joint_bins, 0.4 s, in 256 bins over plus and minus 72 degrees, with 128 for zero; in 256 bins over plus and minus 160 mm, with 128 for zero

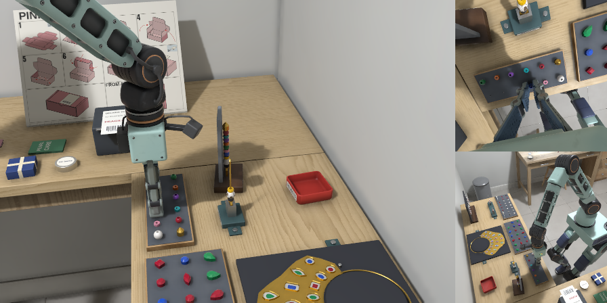R joints 15 30 34 113 -24 44 40, 460 100 34, -1 0 -100, -12 -99 0, 11. Torso joints 322. Base. Camera 404 -637 594, 22 82 -52, 96 -27 -2

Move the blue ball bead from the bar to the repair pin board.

128 128 128 128 128 128 128 41 128 128 128 128
